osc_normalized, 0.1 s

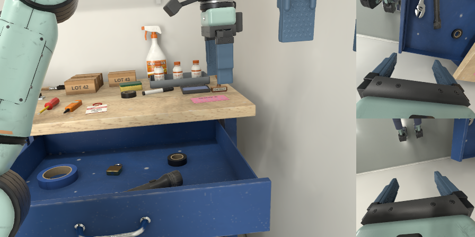R 297 24 407, 0 0 -100, 0 100 0, 94. L 297 409 317, 1 0 -100, -1 100 0, 94. Camera 173 -187 416, 6 95 -30, 99 -8 -7

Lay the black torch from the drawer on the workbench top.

[0.000, 0.000, 0.000, 0.000, 0.000, 0.000, -1.00, -0.096, 0.043, -0.081, 0.014, -0.058, 0.036, -1.00]
